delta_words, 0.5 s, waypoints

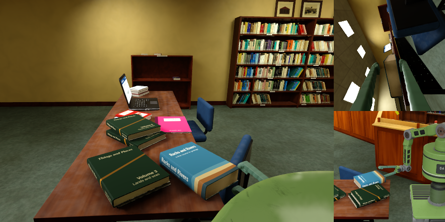R 269 435 596, -53 -6 84, -8 100 2, 82. Camera 468, 0 30 95, 100 -1 0

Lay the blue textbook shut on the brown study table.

R left 8 up 44 near 9 tipnear 13 ccw 3 tipright 13 close 16
